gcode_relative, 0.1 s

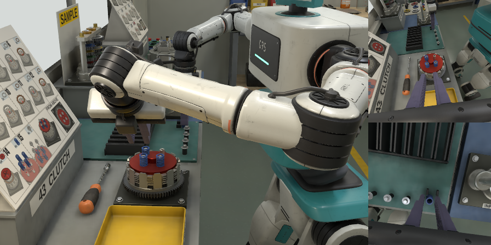R 279 -348 27, 0 0 -100, -20 -98 0, 28. L 451 157 196, -15 -69 -71, -98 20 0, 20. Base. Camera 484 970 549, -14 -92 -37, -99 15 0

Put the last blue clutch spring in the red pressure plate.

T1 G91 G1 X0.0 Y0.0 Z0.0 A0.0 B0.0 C0.0 S9.5
